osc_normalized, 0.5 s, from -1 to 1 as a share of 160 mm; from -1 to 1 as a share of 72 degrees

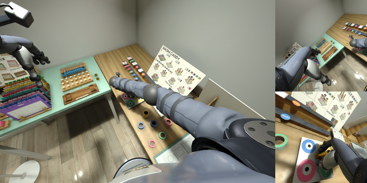R 596 -156 39, 0 -1 -100, -21 -98 1, 30, tips 15 24 124, 24 69 125, 6 70 125, -10 40 62, -22 40 57. L 474 173 496, 0 0 -100, -100 0 0, 96, tips 15 12 123, 21 -106 124, 4 -106 125, -13 -107 122, -28 -104 102. Base. Head -20 52. Camera 121 -26 728, 58 -21 -79, -34 -94 0

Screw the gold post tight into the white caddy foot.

[0.004, -0.001, 0.001, 0.005, -0.002, 0.368, 0.37, 0.000, 0.000, 0.000, 0.000, 0.000, 0.000, 0.000, 0.000, 0.000, 0.001, -0.002, 0.016, 0.000, 0.000, 0.000, 0.000, 0.000, 0.000, 0.000, 0.000, 0.000, -1.00, 0.000, 0.000, 0.000, 0.000, 0.000, 0.000, 0.000, 0.000, 0.000, 0.000, 0.000, 0.000, 0.000, 0.000, 0.000, 0.000, 0.000, 0.000, 0.000, 0.000]
